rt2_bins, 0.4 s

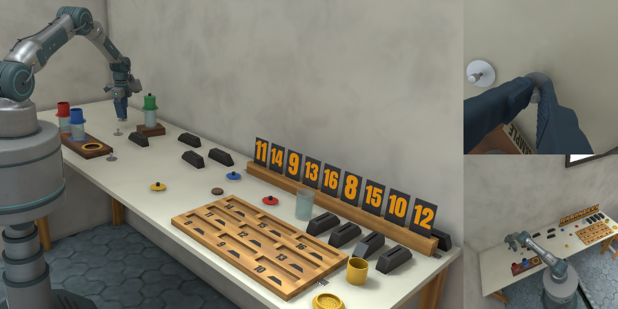R 591 401 60, 0 0 -100, 77 64 1, 11. Base. Camera -262 -1631 740, 55 75 -37, 81 -58 3

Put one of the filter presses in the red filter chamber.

0 71 134 168 128 128 128 231 128 128 128
